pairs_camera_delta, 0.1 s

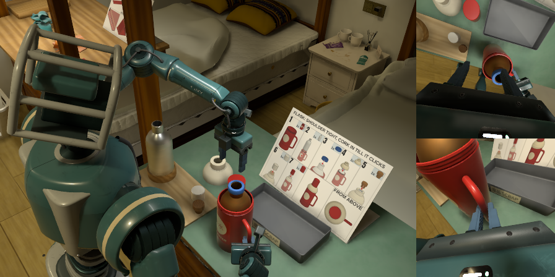R 124 313 1279, 4 -15 99, 100 2 -4, 12. L 73 70 1276, 1 78 63, 70 44 -56, 69. Base. Camera 1156, 0 -78 -63

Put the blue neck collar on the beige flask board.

R: position x=+0 y=+0 z=+1 rotation rx=-0.2 ry=+0.2 rz=-0.2 grip=-12 | L: position x=+6 y=+14 z=-43 rotation rx=-0.1 ry=+2.6 rz=+2.0 | base forward=+0 left=+0 turn_left=+0.0
